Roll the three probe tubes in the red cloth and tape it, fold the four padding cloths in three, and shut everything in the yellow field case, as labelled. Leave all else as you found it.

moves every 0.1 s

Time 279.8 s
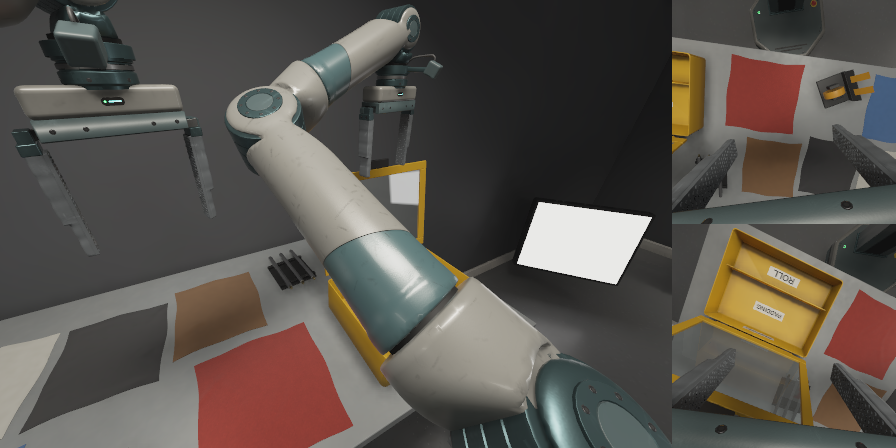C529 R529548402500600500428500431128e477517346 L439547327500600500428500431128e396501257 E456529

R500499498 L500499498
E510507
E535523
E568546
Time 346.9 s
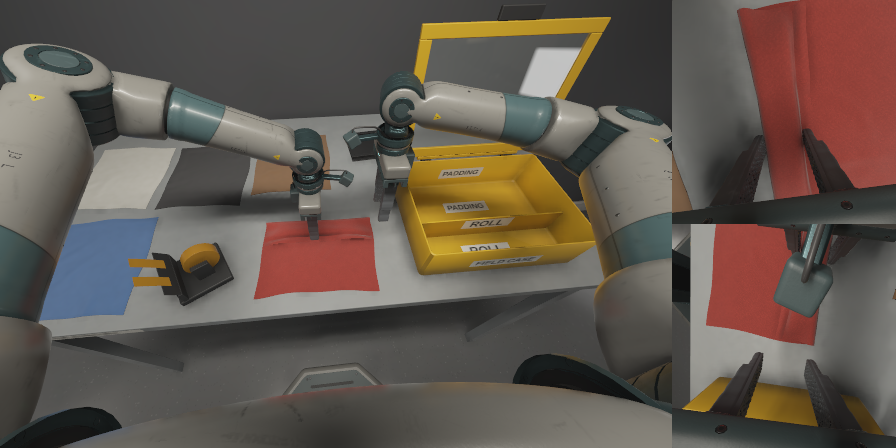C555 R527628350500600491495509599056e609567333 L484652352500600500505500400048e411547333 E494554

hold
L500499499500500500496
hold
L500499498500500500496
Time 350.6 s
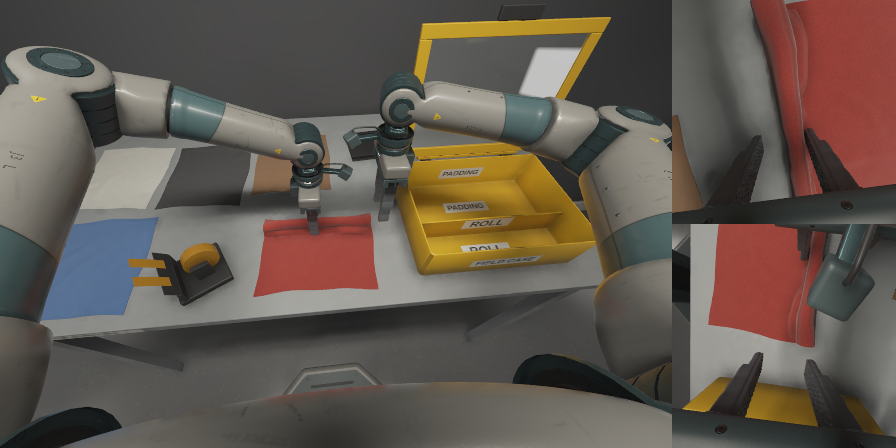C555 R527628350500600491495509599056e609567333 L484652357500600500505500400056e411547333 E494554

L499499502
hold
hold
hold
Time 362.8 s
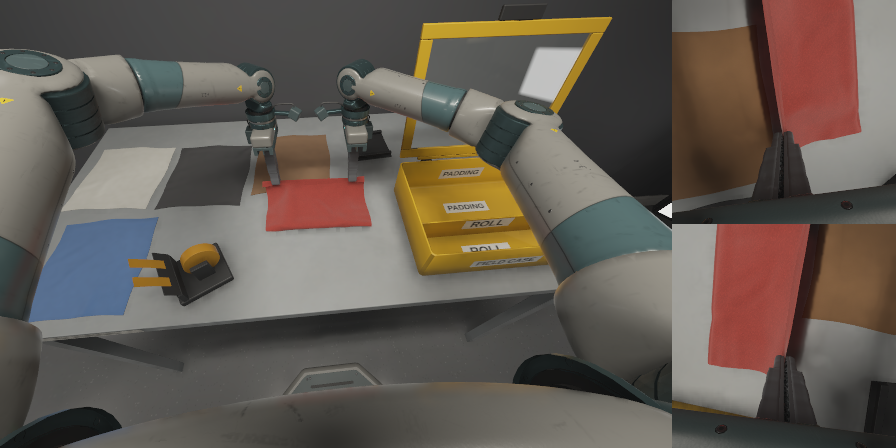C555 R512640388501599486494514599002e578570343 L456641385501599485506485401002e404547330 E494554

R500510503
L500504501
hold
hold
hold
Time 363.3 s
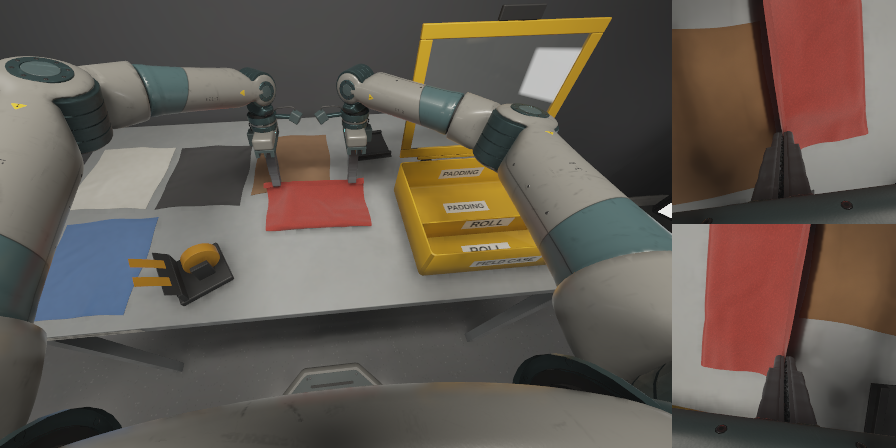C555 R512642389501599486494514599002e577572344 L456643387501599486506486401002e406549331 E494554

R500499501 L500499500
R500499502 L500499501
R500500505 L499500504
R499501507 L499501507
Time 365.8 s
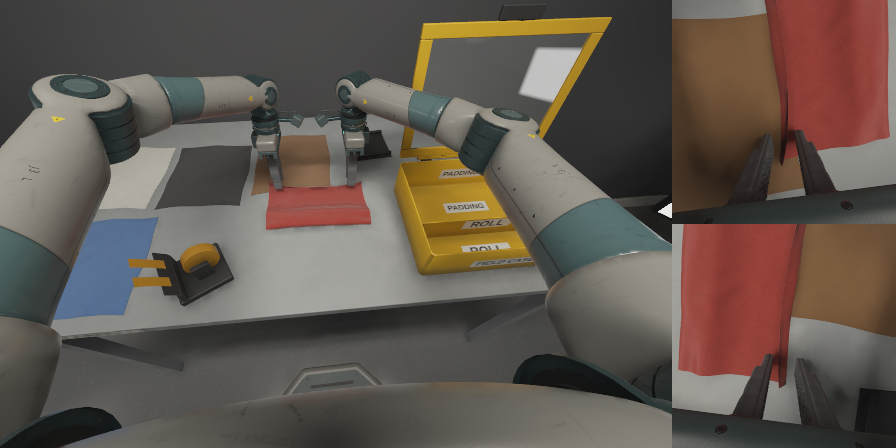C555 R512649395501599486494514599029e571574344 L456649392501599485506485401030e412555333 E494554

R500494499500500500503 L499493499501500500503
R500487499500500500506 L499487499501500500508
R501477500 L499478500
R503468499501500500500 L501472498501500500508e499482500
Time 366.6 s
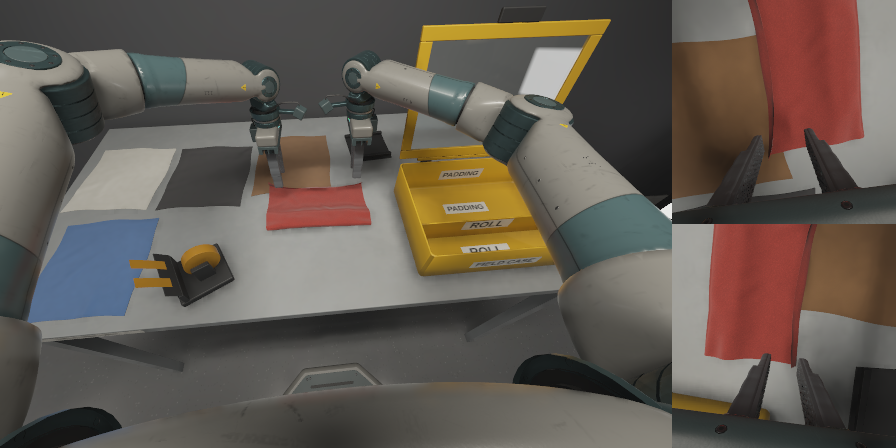C555 R516635390501600492494508599035e580568343 L460638386500600493506493400062e406545331 E494554

R528474450508500501500 L537486448508501500500
R528477446507500501497 L538493450506501500505
R526481445505500501500 L540501455504500500500
R523483446502500500495 L541508461502500500504e520497506
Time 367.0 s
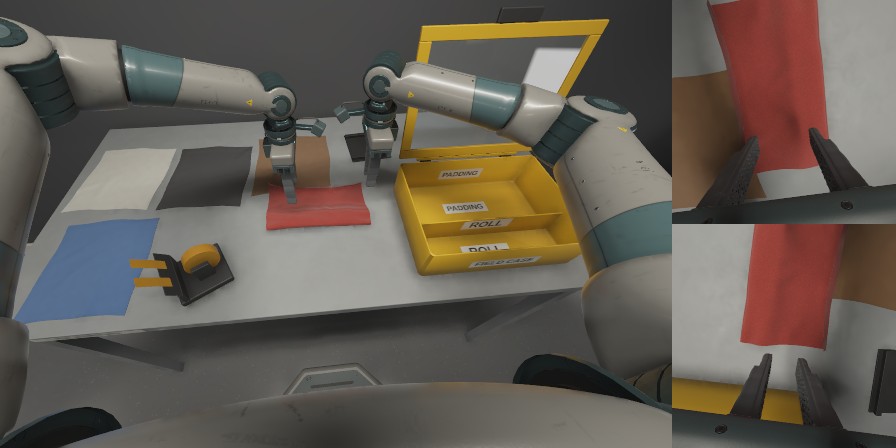C555 R524628375499600500493500600030e598566339 L471636371500600500506500400071e403538329 E494554

R519487449 L542514467e527504509
R516489454 L539517473e527508509
R512492463 L531516479e523511508
R508494473 L521513486e518509506
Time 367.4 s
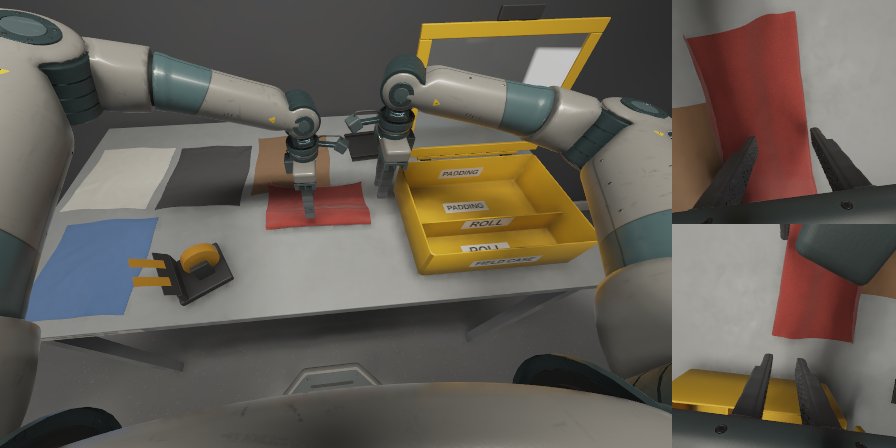C555 R528624363500600501493499600030e608564334 L482640364500600500506500400071e410538332 E494554

R504497484 L512508491
hold
R499499496
L500499499
R499499498
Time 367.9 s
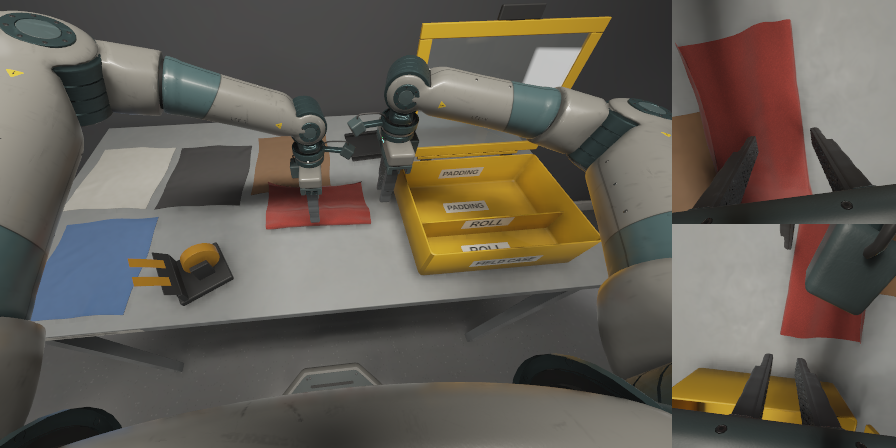C555 R529624359500600500493500600030e610564333 L485642362500600500505500400071e413539333 E494554

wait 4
L499499500
hold
hold
hold
R500499498 L499499499500502500503
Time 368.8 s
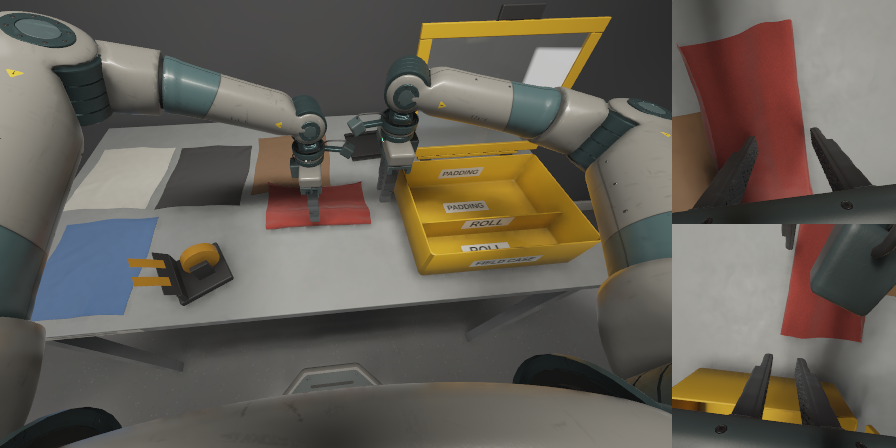C555 R529624359500600500493500600030e610564333 L485641362500600500505500400071e413539333 E494554

R501498497 L499498499500505500506
R502498496 L499497500500510500500
R503497494 L499496501500514500506
R504497492 L499495502500519500500
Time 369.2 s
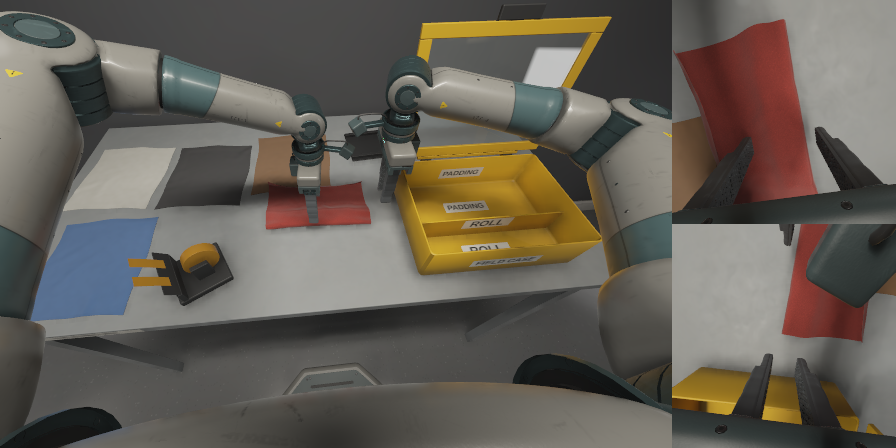C555 R530623358500600500493500600030e610564333 L485641362500600500499500400083e413539333 E494554

R505497491 L499495502500523500505
R505497490 L499495502500525500500
R505497490500500500497 L499496502500526500506
R505496490 L500496502500526500500
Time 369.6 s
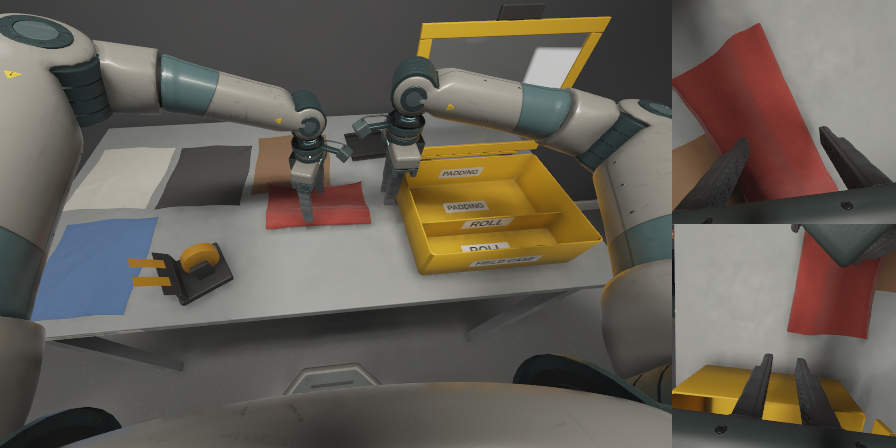C555 R531623356500600500494500600029e612564332 L485640363500600500472500404094e412539333 E494554

R506496490 L500497502500527500505
R506496490 L500497502500527500500
R506496490 L499498502500527500505
R505496490 L499499502500526500500
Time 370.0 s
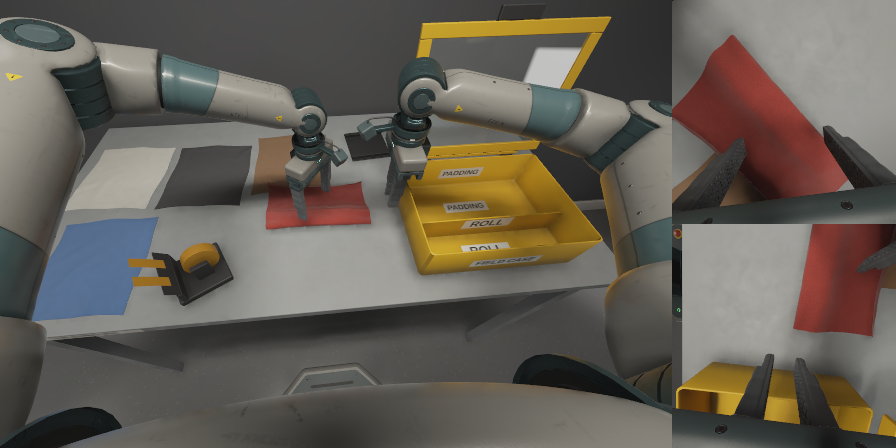C555 R533622353500600500494500600027e615563330 L485639364500600500446500416104e412540333 E494554

R505496490 L499499502500526500505e502504501
R505496490 L499500502500526500500
R506496490 L500500502500526500505
R506497490 L500500501500526499500
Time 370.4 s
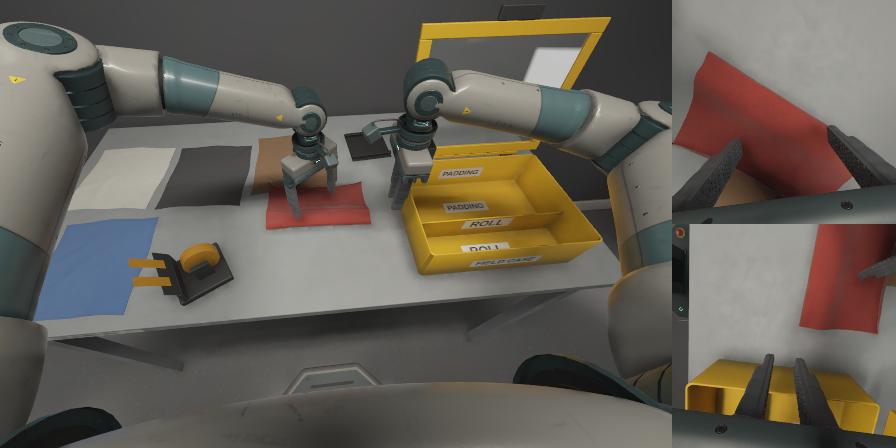C555 R535621350500600500493500600027e617563329 L485639365500600499425499434114e412541333 E494554

R506497490 L500501501500526499504
R505497490 L499501501501527500500
R505496490500500500497 L499503501501527500505
R505496490 L499503501500527500500e503504501
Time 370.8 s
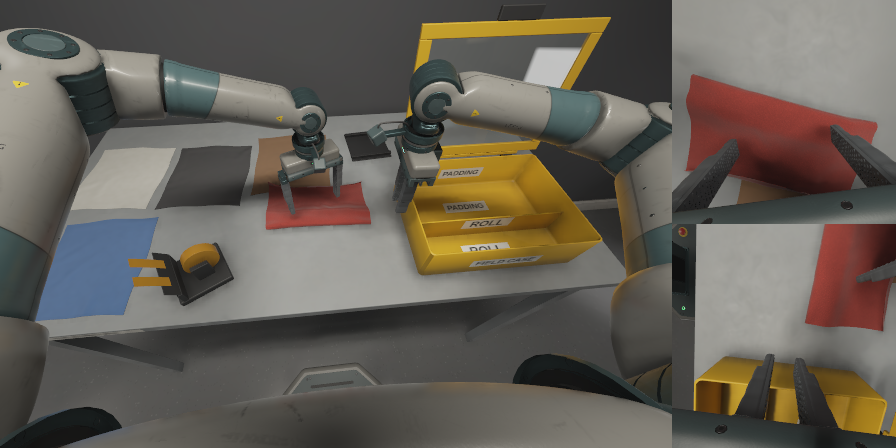C555 R537620347500600500494500600024e619563328 L485640366500600500409500459123e412543333 E494554

R506496490 L499505500500526500505
R505496490 L499505500500526500500
R505496490 L500507500500524500500
R505496490 L500514500500518500500
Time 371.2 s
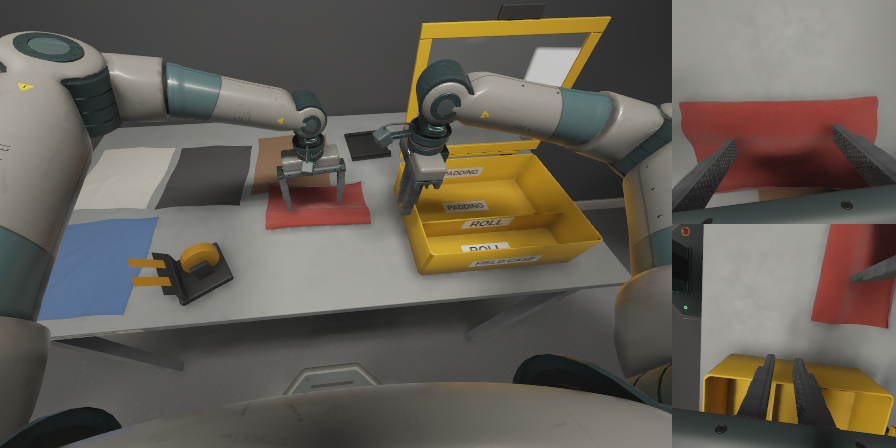C555 R539619345500600500493500600024e621562326 L485641366500600500402500482128e412544333 E494554

R504497491 L499520499
R504498493 L499521499
R502498495 L499516499
L499509499
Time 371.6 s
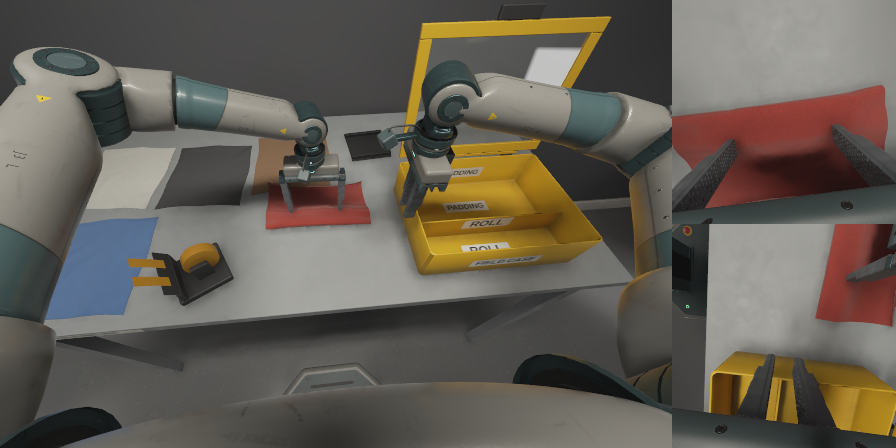C555 R541619343500600500493500600024e623562325 L485648366500600499400500495128e413548333 E494554

L499504499
hold
hold
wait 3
R498499499
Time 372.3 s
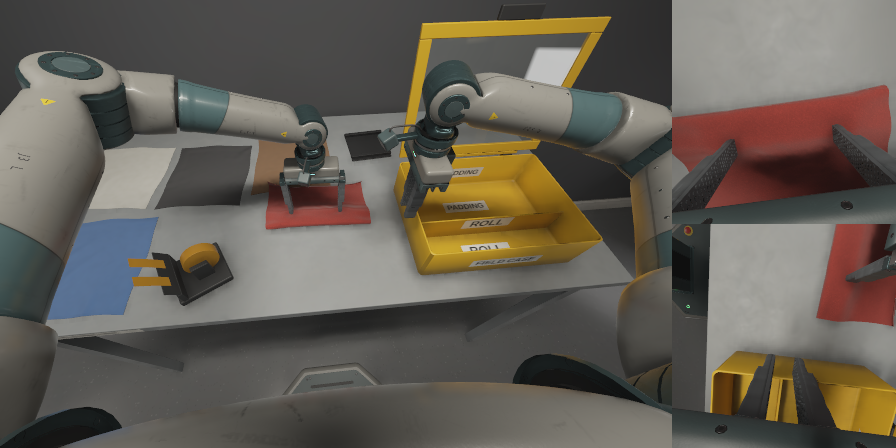C555 R541619342500600500493500600024e623562325 L485649367500600499400500495128e413549334 E494554

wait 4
L499501499
L499501498
L499501497
L500501494
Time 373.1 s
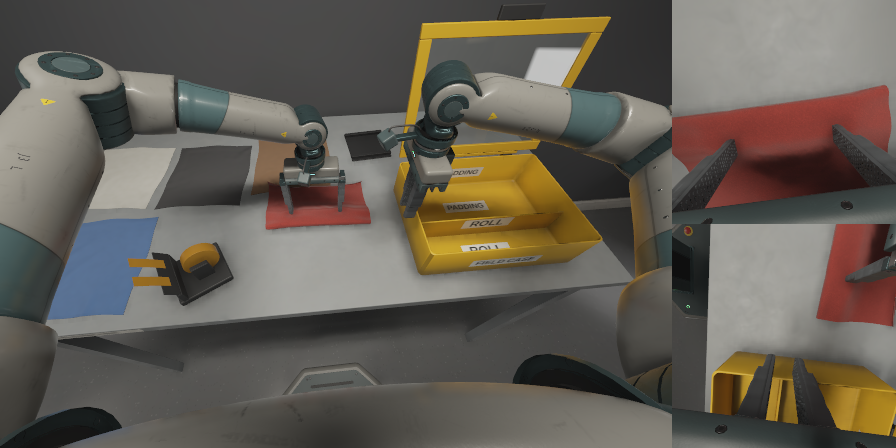C555 R540619342500600500493500600024e623562325 L485649367500600499400500495128e413549334 E494554

L500501491
L500501488
L500501487
L500501486
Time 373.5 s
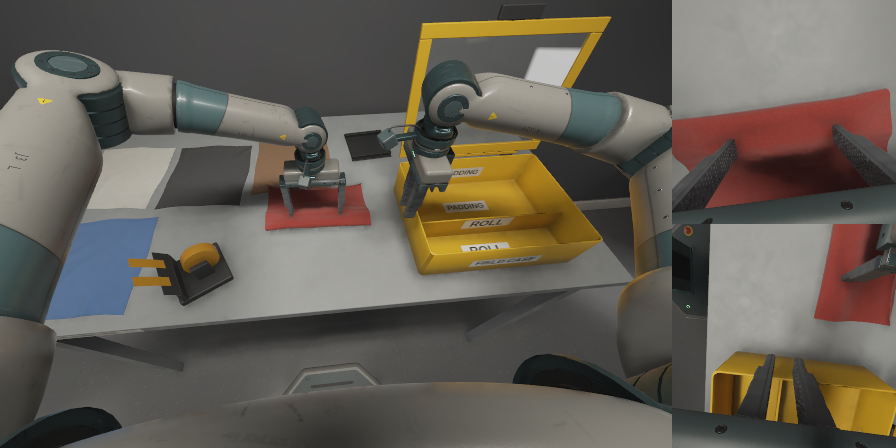C555 R540619342500600500493500600024e623562325 L485649364500600500400500495128e413548333 E494554

L500501486
L500501486
L500501487
L500501489
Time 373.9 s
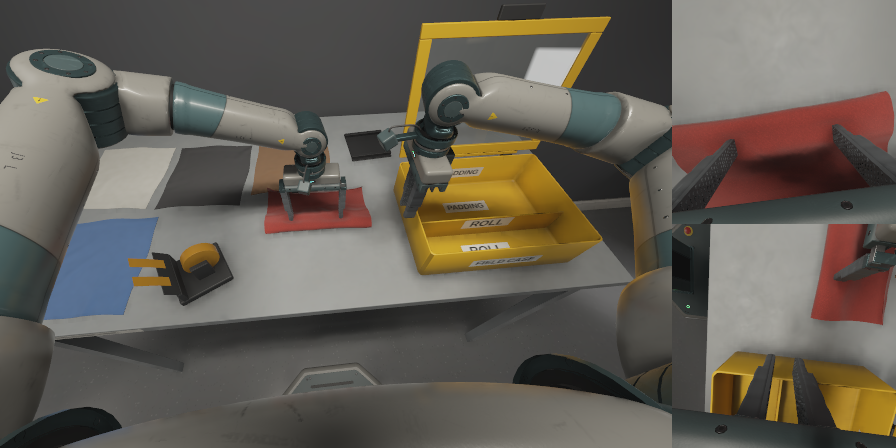C555 R540619342500600500493500600024e623562325 L485649360500600500400500494128e412548333 E494554

L499501492
hold
hold
hold
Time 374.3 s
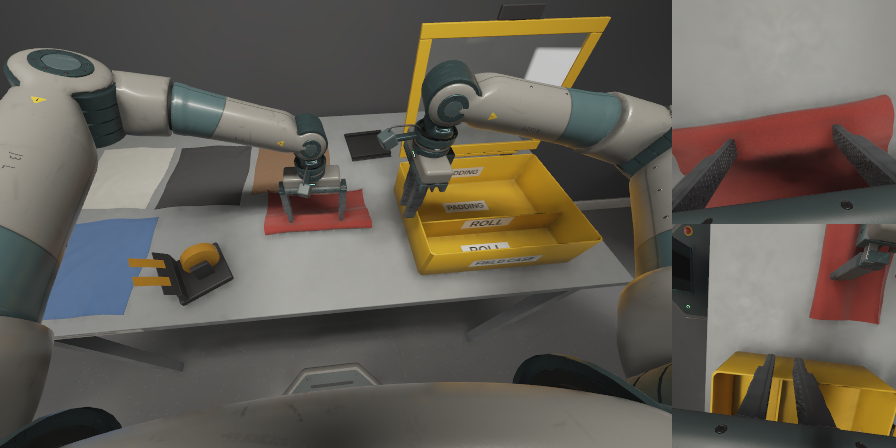C555 R540619342500600500493500600024e623562325 L485649359500600500400500495128e412548333 E494554

hold
L499501497
L499501495
L499501492
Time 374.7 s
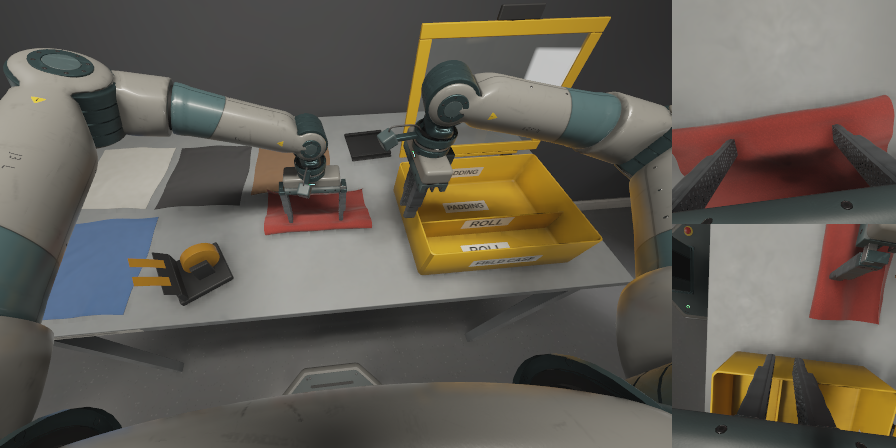C555 R540619342500600500493500600024e623562325 L486649359500600500400500495128e411548333 E494554

L500501489
L500501487
L500501484
L500501484e500499500
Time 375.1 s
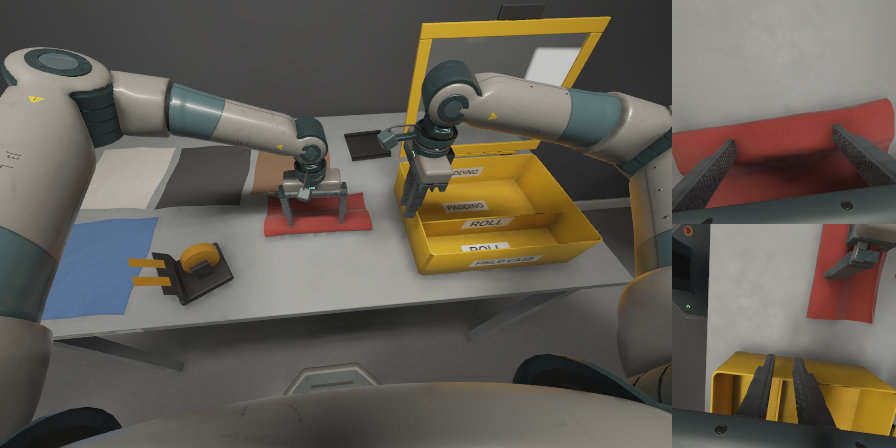C555 R540619342500600500493500600024e623562325 L486649356500600500400500495128e411547333 E494554

L500501483e500499500
L500501483e500499500
L500501482e497500499
Re499500501 L500501483e497500500
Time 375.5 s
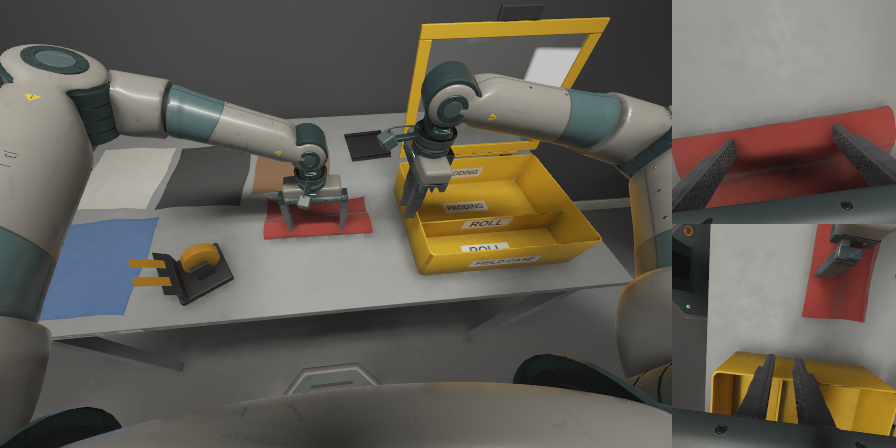C555 R540619342500600500493500600024e623562325 L486649352500600500400500495128e411547333 E494554

L500501485
R499499499 L500501488
L499501491
hold
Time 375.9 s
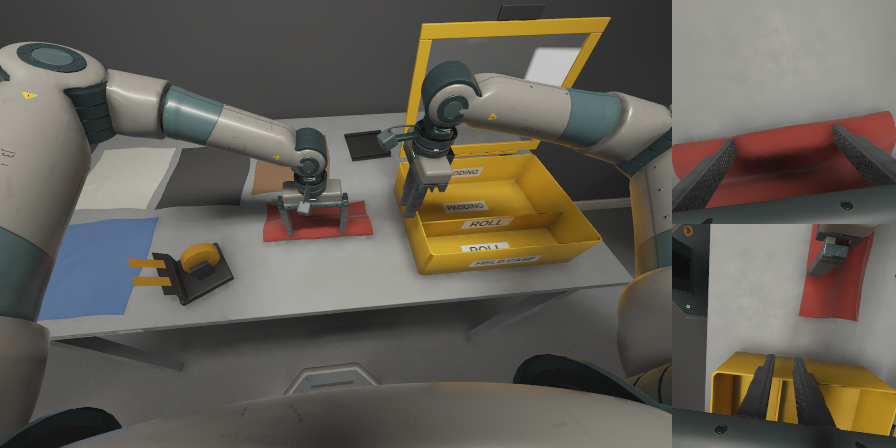C555 R540619342500600500493500600024e623562325 L486649348500600500400500494128e410546333 E494554

L499501496
hold
hold
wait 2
L499497499
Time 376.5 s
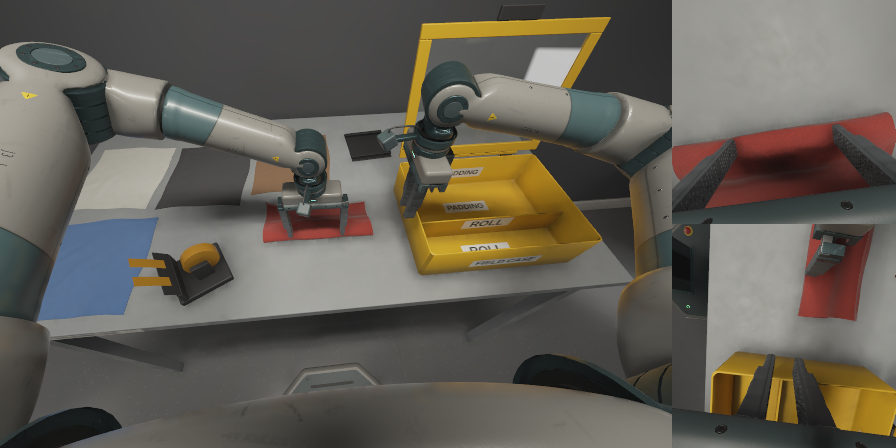C555 R540619342500600500493500600024e623562325 L486649347500600500400500495128e410546333 E494554

L500492500
L500487503
L500484509
L498486518
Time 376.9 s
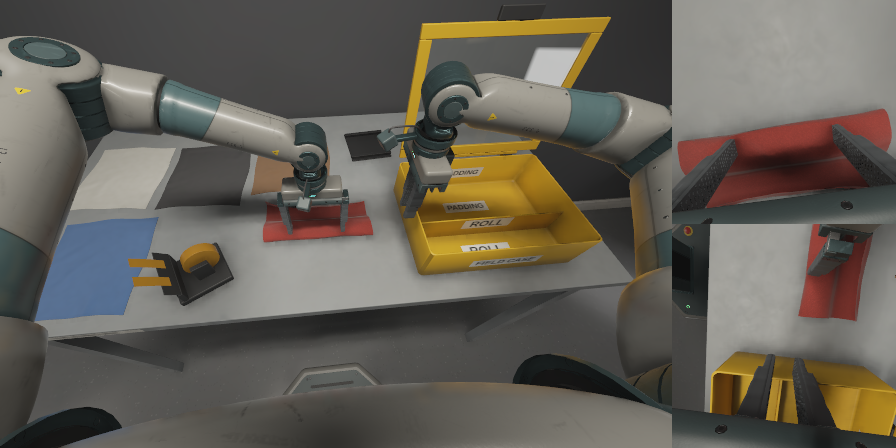C555 R540619342500600500493500600024e623562325 L486646348500600500400500495128e410544332 E494554

L497491525
L497501524
L497511518
L498515510
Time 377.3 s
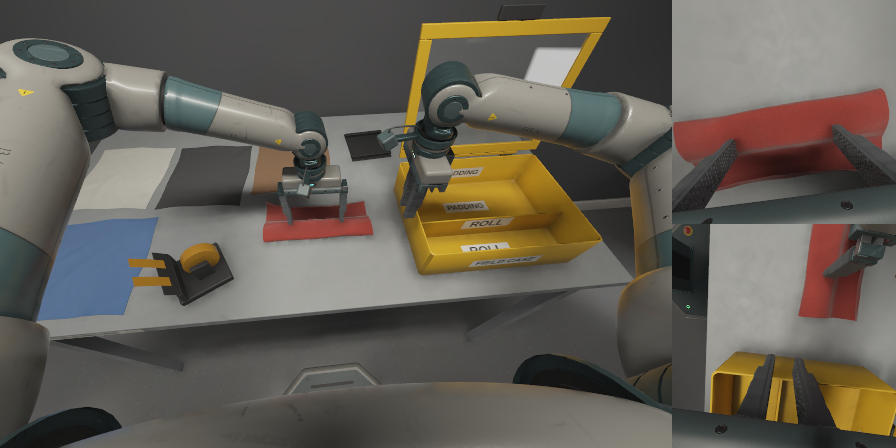C555 R540619342500600500493500600024e623562325 L486646355500600499400500495128e411545333 E494554

L498514504
hold
L499504496
L500501493
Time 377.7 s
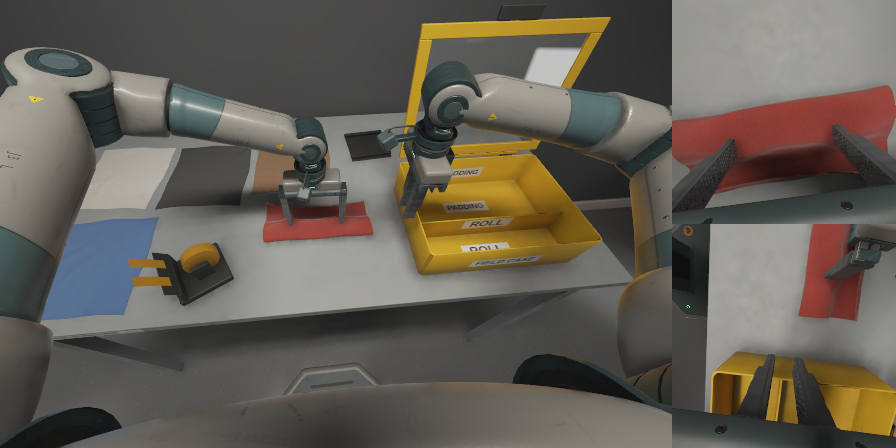C555 R540619342500600500493500600024e623562325 L486649356500600499400500495128e411548333 E494554

L500501489
L500501485
L500501482
L500501481
